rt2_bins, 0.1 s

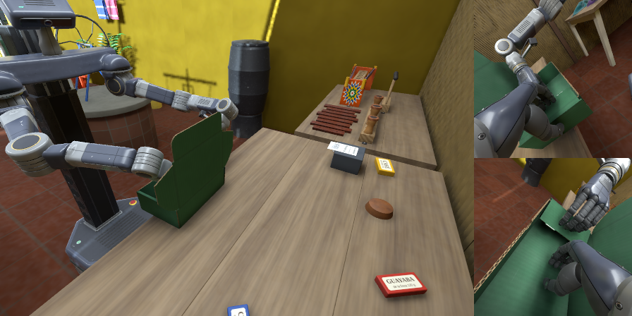R 634 -39 798, 0 -1 -100, 7 100 -1, 29, tips 15 24 125, 21 67 125, 4 68 125, -12 69 121, -27 72 109. L 608 94 847, -2 -22 -98, 10 97 -22, 48, tips 15 -17 124, 21 -79 126, 4 -80 125, -12 -75 122, -28 -77 109. Base. Camera 1079 -469 1334, -41 74 -53, 87 49 1

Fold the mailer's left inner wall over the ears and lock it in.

0 128 128 128 128 128 128 181 128 128 128 128 128 128 128 128 128 128 128 128 128 128 128 128 128 128 128 128 128 170 128 128 128 128 128 128 128 128 128 128 128 128 128 128 128 128 128 128
